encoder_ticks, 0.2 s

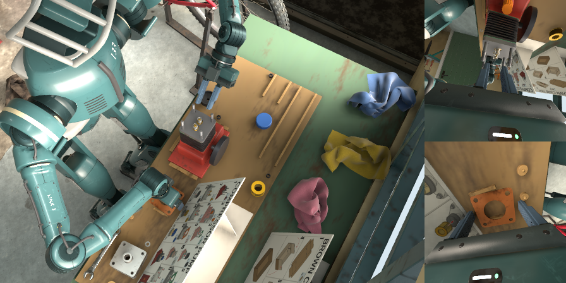R joints 75 44 -102 120 -111 68 -4, 350 -118 31, 2 14 -99, -99 11 -1, 96. L joints 107 70 -108 127 128 -49 130, 353 125 247, -1 -74 -67, 100 -2 0, 25. Torso joints 385. Base. Camera 750 -527 1696, -20 35 -91, 87 48 -1
2902,2545,883,3416,783,2826,2006,96,3266,2846,822,3490,3506,1490,3527,25,385,0,0,2048

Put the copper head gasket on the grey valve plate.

2903,2541,882,3417,777,2830,2012,56,3268,2893,823,3484,3468,1414,3461,25,385,0,0,2048
